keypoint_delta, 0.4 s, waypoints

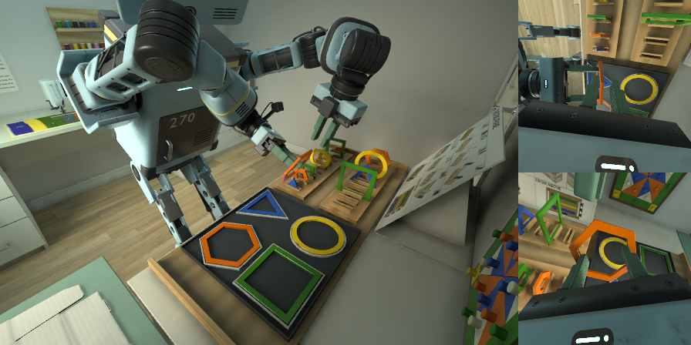R 92 307 555, 68 47 -57, -38 -44 -81, 58. L 152 237 558, -23 95 22, 62 32 -72, 20. Base. Camera 1253, 0 51 86, 100 1 0

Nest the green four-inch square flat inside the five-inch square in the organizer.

R460498424446566553462584528 L536521515511503482549513502
